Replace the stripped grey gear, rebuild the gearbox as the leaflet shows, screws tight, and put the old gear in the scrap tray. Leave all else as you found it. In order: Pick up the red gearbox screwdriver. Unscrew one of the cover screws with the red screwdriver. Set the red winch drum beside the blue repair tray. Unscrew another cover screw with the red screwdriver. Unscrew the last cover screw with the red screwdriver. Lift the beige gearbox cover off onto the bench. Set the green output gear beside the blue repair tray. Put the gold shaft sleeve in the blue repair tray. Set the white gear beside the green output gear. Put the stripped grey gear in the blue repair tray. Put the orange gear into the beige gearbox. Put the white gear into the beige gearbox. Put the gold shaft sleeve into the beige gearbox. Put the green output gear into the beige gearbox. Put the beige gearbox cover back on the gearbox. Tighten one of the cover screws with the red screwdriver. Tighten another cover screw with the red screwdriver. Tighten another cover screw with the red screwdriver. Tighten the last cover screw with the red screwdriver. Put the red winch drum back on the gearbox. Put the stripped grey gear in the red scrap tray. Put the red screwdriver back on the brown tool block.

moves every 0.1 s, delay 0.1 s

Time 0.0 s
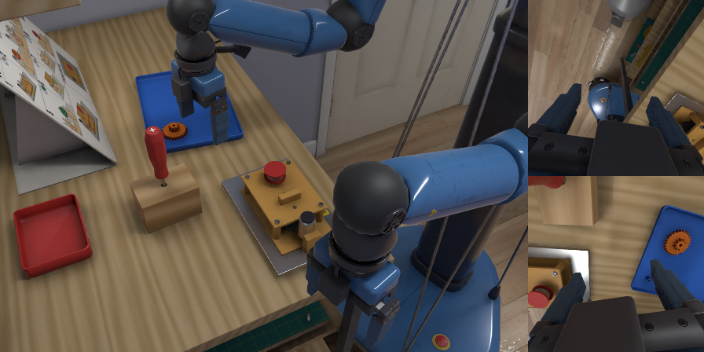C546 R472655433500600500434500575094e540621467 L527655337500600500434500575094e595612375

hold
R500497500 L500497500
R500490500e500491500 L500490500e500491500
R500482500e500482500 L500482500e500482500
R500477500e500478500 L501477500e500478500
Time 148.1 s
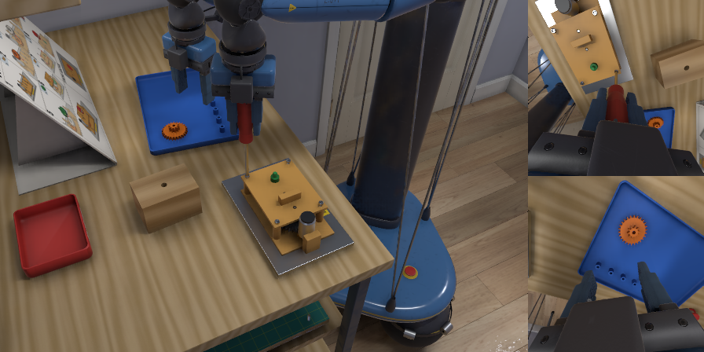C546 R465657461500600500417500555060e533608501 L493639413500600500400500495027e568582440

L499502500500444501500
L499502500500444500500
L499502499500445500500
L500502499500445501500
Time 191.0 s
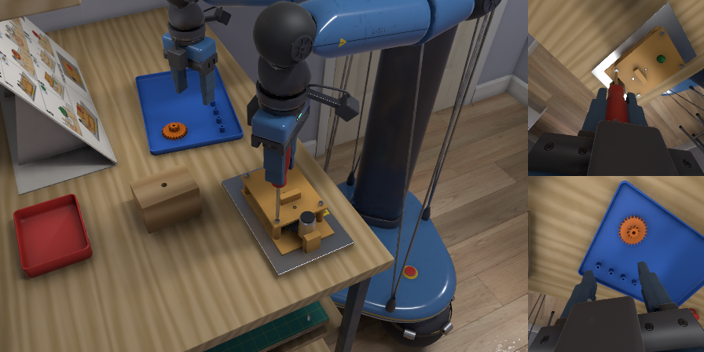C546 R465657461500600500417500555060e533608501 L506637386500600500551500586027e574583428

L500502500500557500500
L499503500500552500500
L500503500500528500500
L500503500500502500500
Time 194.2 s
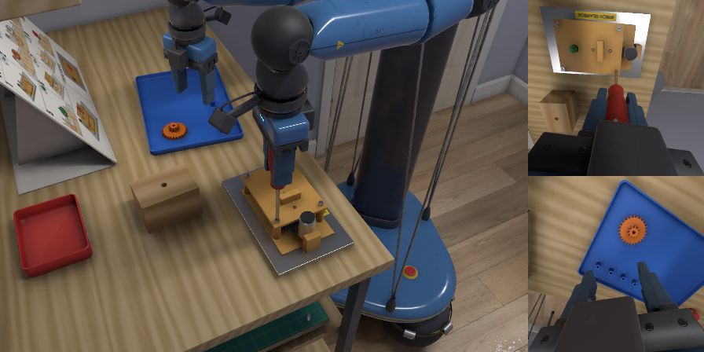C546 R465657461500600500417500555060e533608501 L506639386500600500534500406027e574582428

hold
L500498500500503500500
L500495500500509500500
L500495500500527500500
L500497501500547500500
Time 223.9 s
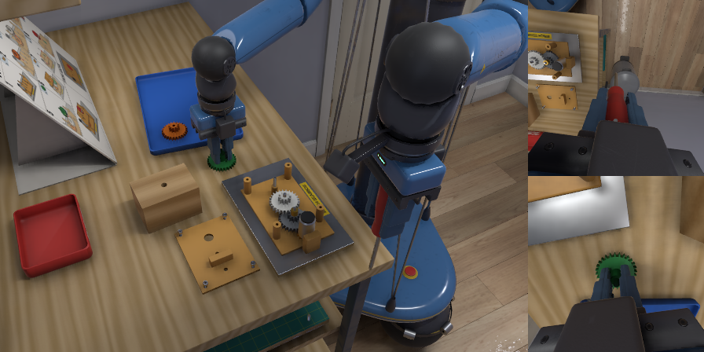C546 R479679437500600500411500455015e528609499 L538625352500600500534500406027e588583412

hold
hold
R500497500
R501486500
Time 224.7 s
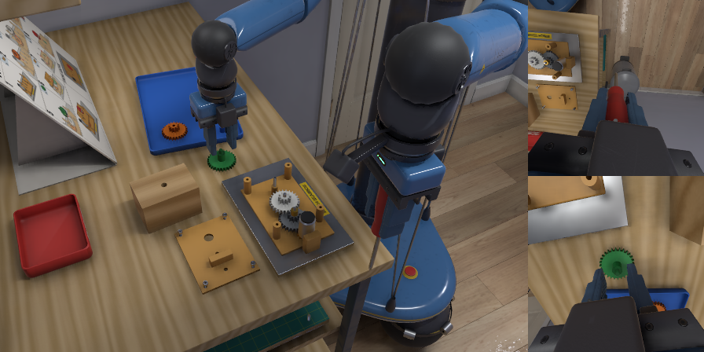C546 R480670436500600500411500455030e529609500 L538625352500600500534500406027e588583412

R535492456
R539494451
R540493450
R540493450
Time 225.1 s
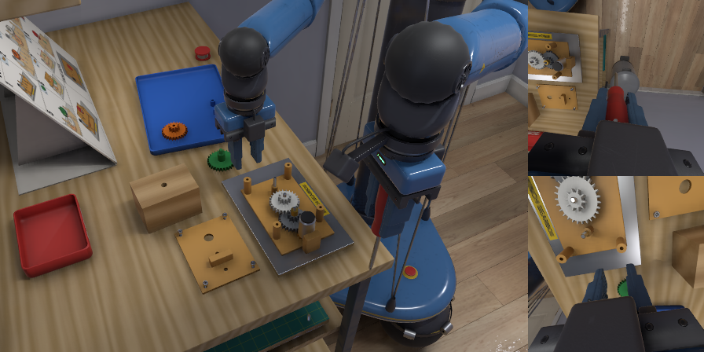C546 R494665418499600500411499455030e525609492 L538625352500600500534500406027e588583412

R539493452
R532494461
R523496472
R512498486
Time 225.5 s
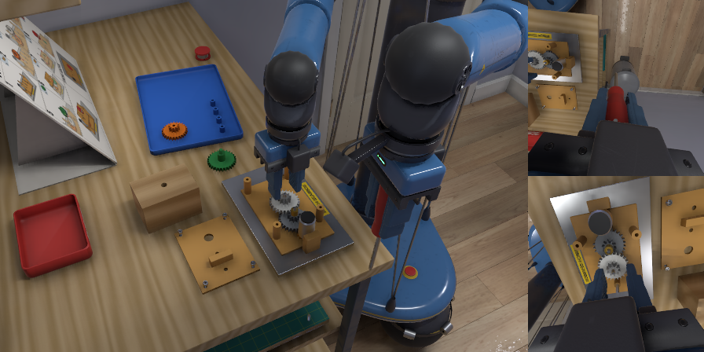C546 R511662398499600500411500455030e524606477 L538625352500600500534500406027e588583412

R503499496
hold
hold
hold
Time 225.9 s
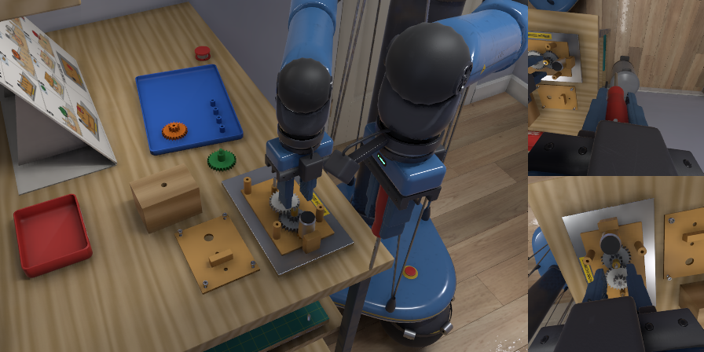C546 R514662394500600500411500455030e524605474 L538625352500600500534500406027e588583412

hold
R500513500
R500525500
R500521500
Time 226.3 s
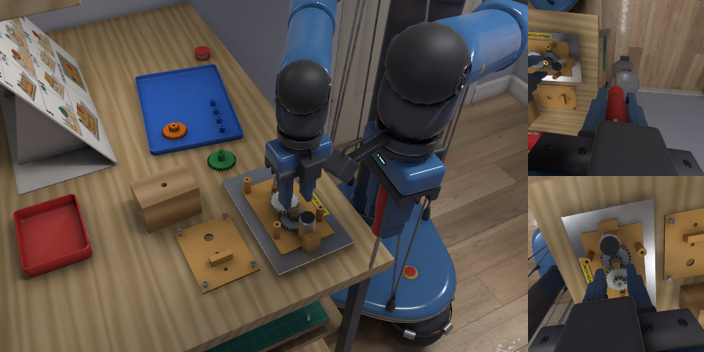C546 R514664394500600500411500455030e524605474 L538625352500600500534500406027e588583412

R500512500
hold
hold
R501500500500500500470
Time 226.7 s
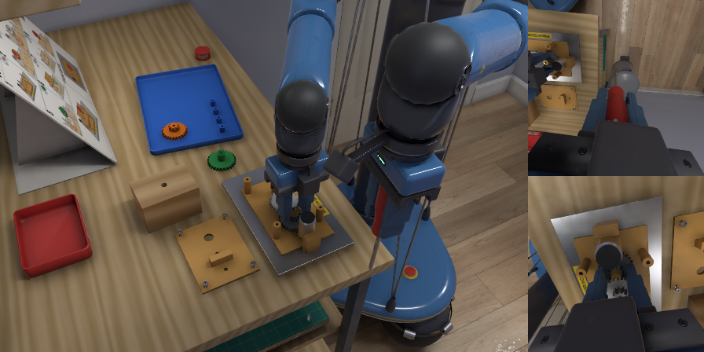C546 R514671394500600500411500455030e524605473 L538625352500600500534500406027e588583412

hold
hold
hold
hold
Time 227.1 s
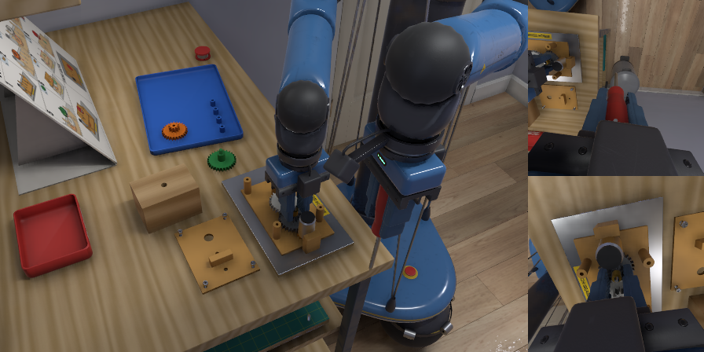C546 R514671394500600500411500455014e524605473 L538625352500600500534500406027e588583412

hold
R500499501
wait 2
R500483501
R499467502
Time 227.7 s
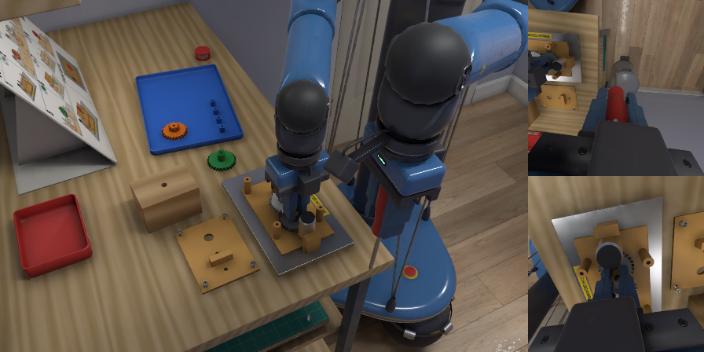C546 R514670394500600500411500455012e524605473 L538625352500600500534500406027e588583412

R495469509
R489480518
R478493531
R469503542
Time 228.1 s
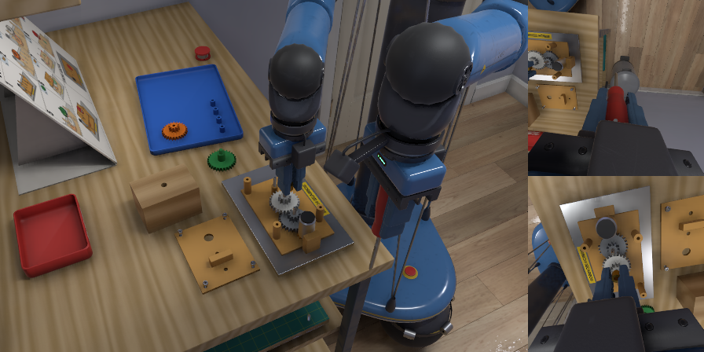C546 R510658400500600500411500455012e524606477 L538625352499600500534500406027e588583412

R466508549
R465508551
R464507552
R464506552
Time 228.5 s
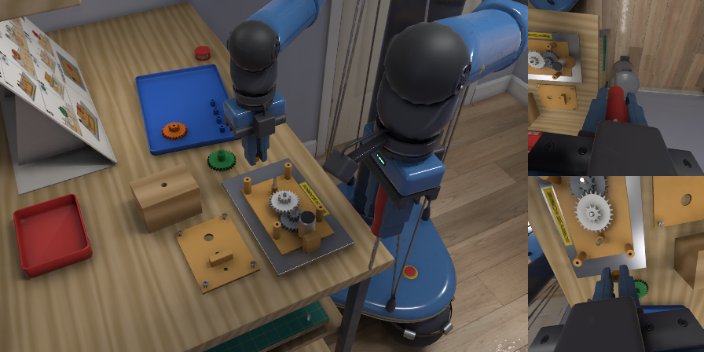C546 R495661421501600500411500455012e525609493 L538625352500600500534500406027e588583412

R465506551
R465507551
R464508551
R463509551
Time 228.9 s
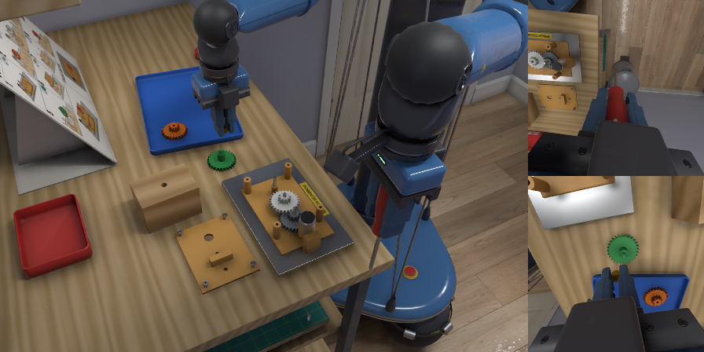C546 R479664444501600499411500455012e531608503 L538625352499600500534500406027e588583412

R464509551
R465508552
R466507552
R468507550
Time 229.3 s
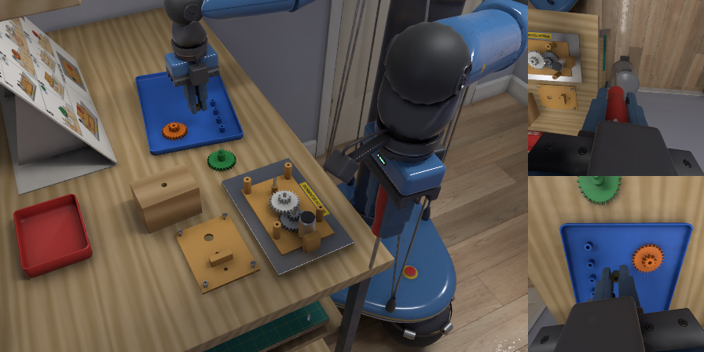C546 R463668467501600499411500455012e535608502 L538625352499600500534500406027e588583412

R475513539
R484519526
R492519513
R498516504
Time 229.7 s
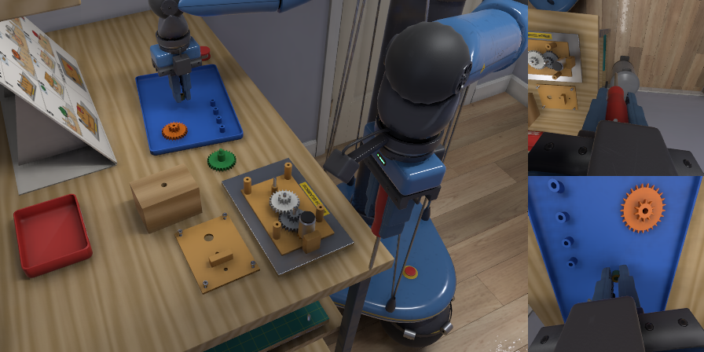C546 R454675481500600500411500455012e532609499 L538625352500600500534500406027e588583412

R500512500
R500509500
R500505500
hold
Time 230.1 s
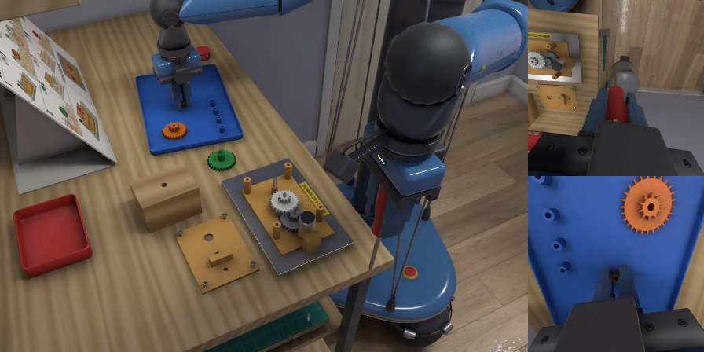C546 R454680482500600500411500455012e531609498 L538625352500600500534500406027e588583412

hold
R500500500500500500518
hold
hold
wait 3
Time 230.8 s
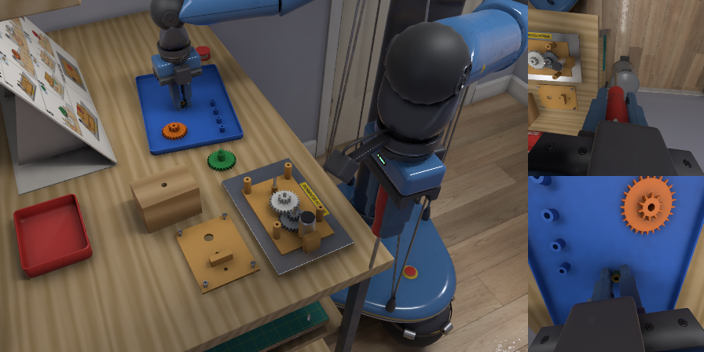C546 R454680482500600500411500455022e531609498 L538625352500600500534500406027e588583412

R500498500
R500493500
R501487499500500500512
R506482491
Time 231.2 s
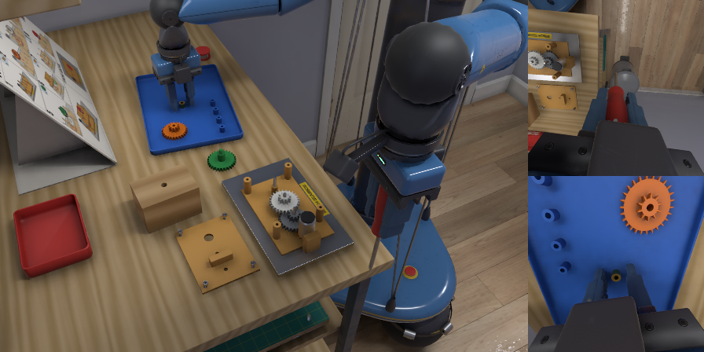C546 R454678481500600500411500455030e531609498 L538625352500600500534500406027e588583412

R513480480
R522485466
R530491453
R535494448
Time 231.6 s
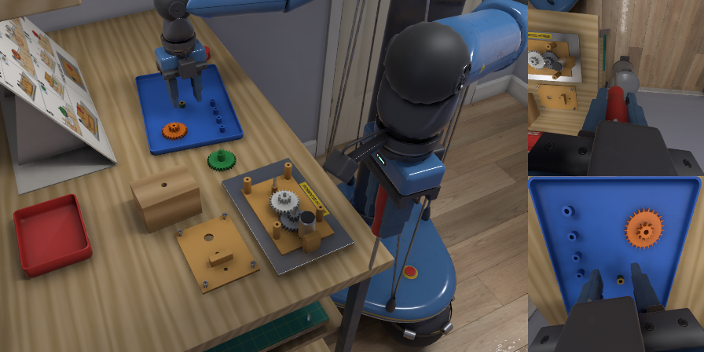C546 R459671472500600500411500455042e534608500 L538625352500600500534500406027e588583412

R536493448
R536492449
R537492449
R537492449
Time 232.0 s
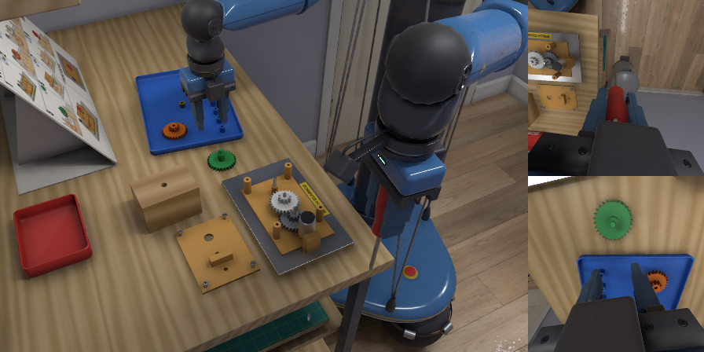C546 R475668449499600501411500455042e534608504 L538625352500600500534500406027e588583412

R537492449
R537493448
R537493448
R537492448
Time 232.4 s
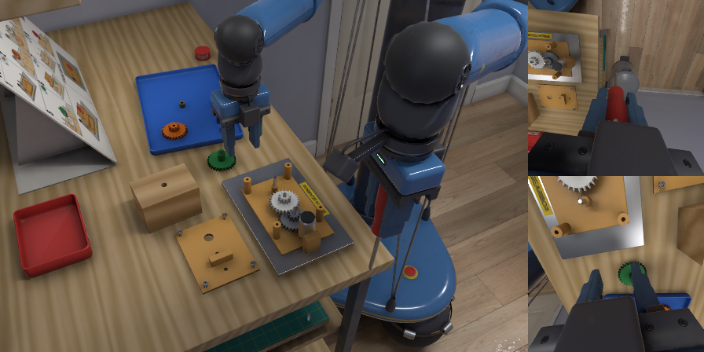C546 R492664427499600501411500455042e527609498 L538625352500600500534500406027e588583412

R536492450
R529494460
R520496472
R510497485
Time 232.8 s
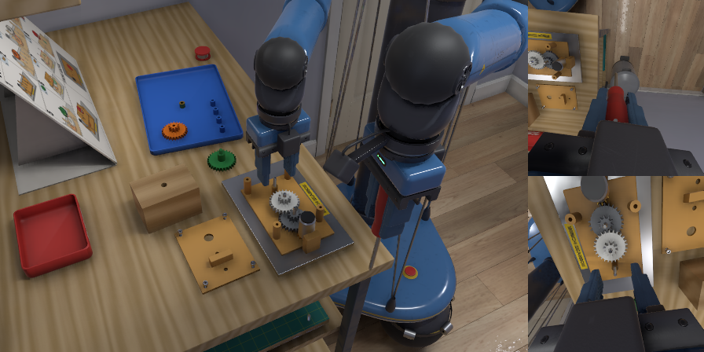C546 R507661406499600501411500455042e524608484 L538625352500600500534500406027e588583412

hold
R500499500
hold
hold
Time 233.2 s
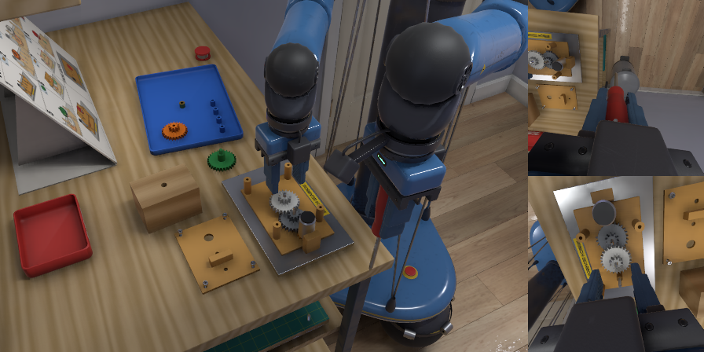C546 R510661402500600500411500455042e524607481 L538625352500600500534500406027e588583412

hold
R500516500
R500530500
R500525500
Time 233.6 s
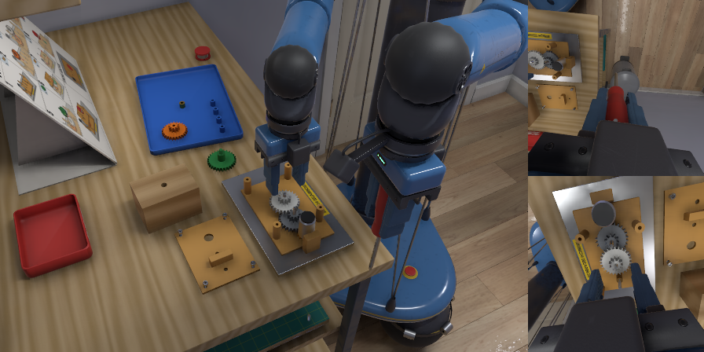C546 R510664402500600500411500455042e524607481 L538625352500600500534500406027e588583412

R500513500
R500505501
hold
hold
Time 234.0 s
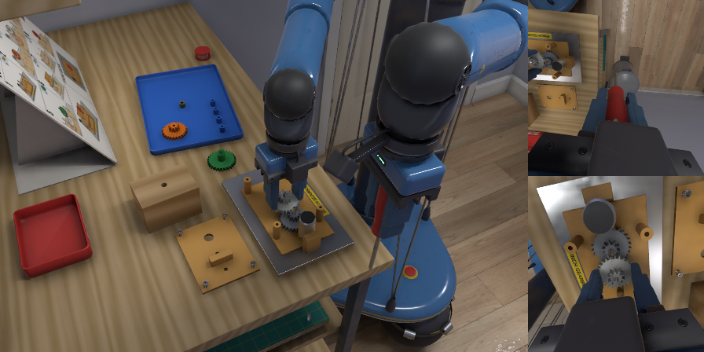C546 R510671402500600500411500455042e524607481 L538625352500600500534500406027e588583412

R501500500500500500460
R500500500500500500460
R500500500500500500460
hold
R500499500500500500465
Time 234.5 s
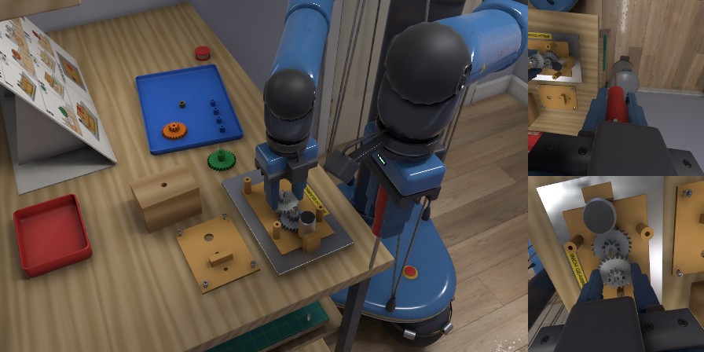C546 R510671402500600500411500455035e524607481 L538625352500600500534500406027e588583412

R500499500
hold
hold
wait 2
R500491500
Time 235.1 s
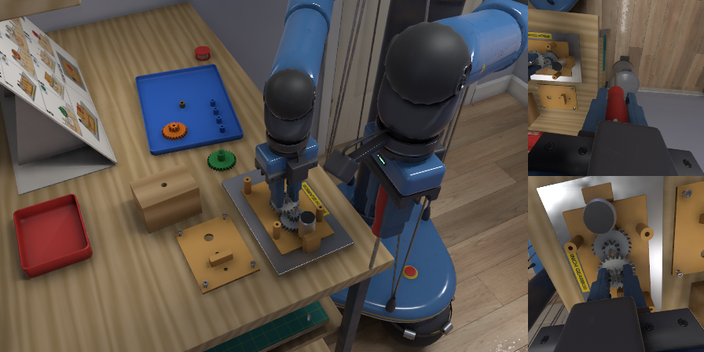C546 R510671402500600500411500455021e524607481 L538625352500600500534500406027e588583412

R500481500
R500476500
R499475501
R494479505
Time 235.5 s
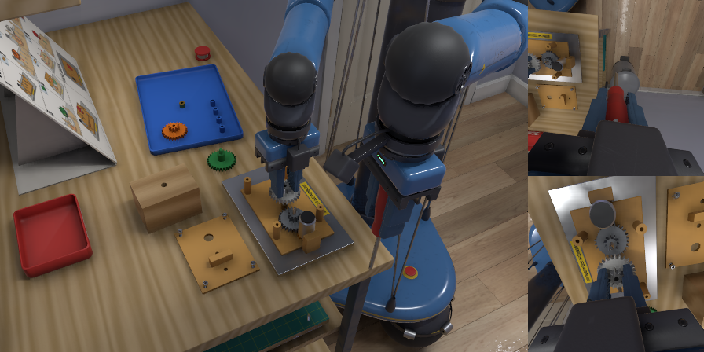C546 R510663402500600500411500455021e524607481 L538625352500600500534500406027e588583412

R485485509
R472495517
R461506525500500500500
R455512530
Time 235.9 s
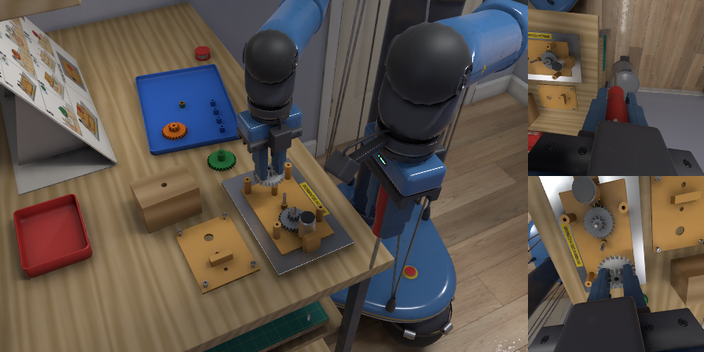C546 R500658408500600500411500455021e523608483 L538625352499600500534500406027e588583412

R453513531
R452513531500499501500
R452511530
R450511526
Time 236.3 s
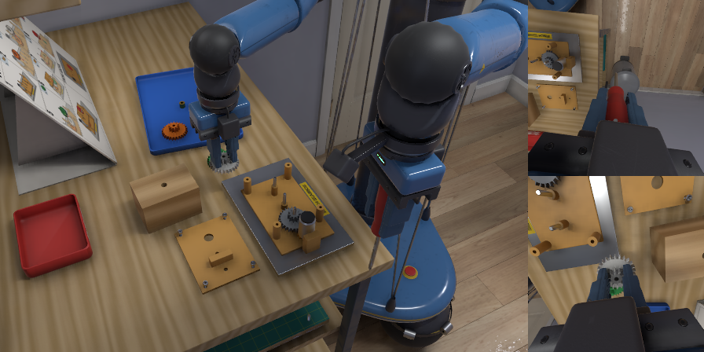C546 R479664421501600499411500454021e522608489 L538625352499600500534500406027e588583412

R451513522
R461517516
R475521510
R488520504500501501500
